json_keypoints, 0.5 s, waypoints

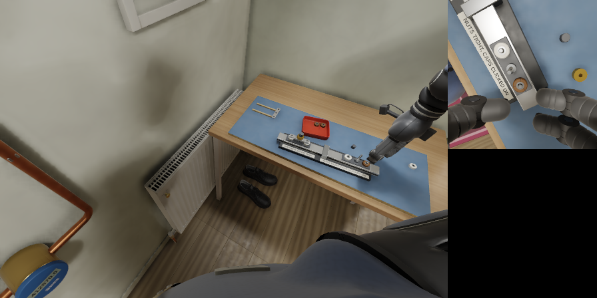R 365 -601 107, 0 0 -100, 30 -95 0, 25, tips 0 -24 159, 15 23 161, -15 23 160. Base. Camera 138 -15 607, 60 -17 -78, -26 -96 1
{"arm": {"points": [364.5, -600.7, 227.1, 357.9, -579.5, 107.1, 371.3, -622.4, 107.1], "thumb": [0.0, -24.4, 158.6], "index": [15.2, 23.3, 160.5], "middle": [-15.2, 22.8, 160.3]}, "base": [0.0, 0.0, 0.000]}

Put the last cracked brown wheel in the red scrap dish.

{"arm": {"points": [363.2, -595.9, 172.2, 356.3, -575.0, 52.1, 369.9, -617.6, 52.2], "thumb": [0.0, -24.2, 158.6], "index": [15.2, 22.6, 160.3], "middle": [-15.2, 22.9, 160.2]}, "base": [0.0, 0.0, 0.001]}
